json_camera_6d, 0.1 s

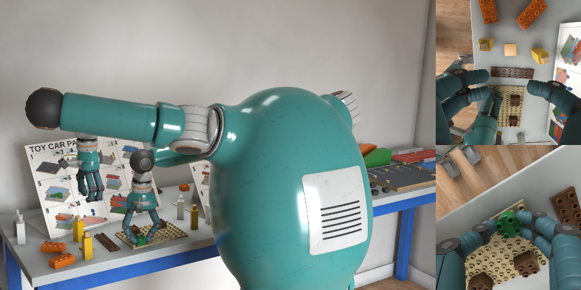R -229 275 1666, -5 97 22, -99 -2 -11, 22, tips 0 -21 145, 12 17 145, -12 19 146. L -370 154 1599, -4 97 25, -56 -23 80, 43, tips 0 30 129, 12 -30 130, -12 -29 131. Base. Camera 714, 3 -97 -25
{"right": {"position": [-0.229, 0.275, 1.666], "rotation": [0.103, 0.224, -0.969, -0.994, -0.021, -0.111], "gripper": 0.022, "thumb": [0.000, -0.021, 0.145], "index": [0.012, 0.017, 0.145], "middle": [-0.012, 0.019, 0.146]}, "left": {"position": [-0.370, 0.154, 1.599], "rotation": [-0.828, 0.113, -0.549, -0.560, -0.228, 0.797], "gripper": 0.043, "thumb": [0.000, 0.030, 0.129], "index": [0.012, -0.030, 0.130], "middle": [-0.012, -0.029, 0.131]}, "base": [0.000, 0.000, 0.000]}

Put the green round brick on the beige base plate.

{"right": {"position": [-0.230, 0.278, 1.666], "rotation": [0.103, 0.223, -0.969, -0.994, 0.001, -0.105], "gripper": 0.009, "thumb": [0.000, -0.019, 0.144], "index": [0.012, 0.016, 0.145], "middle": [-0.012, 0.017, 0.145]}, "left": {"position": [-0.370, 0.154, 1.600], "rotation": [-0.828, 0.113, -0.549, -0.560, -0.228, 0.797], "gripper": 0.043, "thumb": [0.000, 0.030, 0.129], "index": [0.012, -0.030, 0.130], "middle": [-0.012, -0.030, 0.130]}, "base": [0.000, 0.000, 0.000]}
